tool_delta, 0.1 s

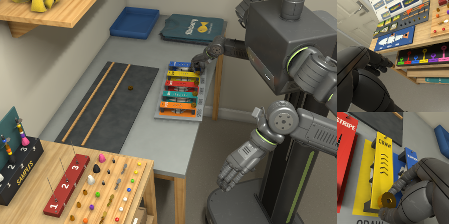R 121 1079 1484, 0 100 -1, -83 1 55, 10, tips 12 23 104, 13 54 105, 6 38 52, -9 35 48, -18 34 43. L 159 770 603, 0 100 0, 90 0 43, 81, tips 13 10 103, 18 -89 104, 3 -90 105, -11 -90 102, -24 -88 86. Base. Camera 1963, -1 67 74, 100 2 0

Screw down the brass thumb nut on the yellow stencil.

R500500499500501517490t501502499i500499500m500500500r500500500l500500500 L500500500 B500500500
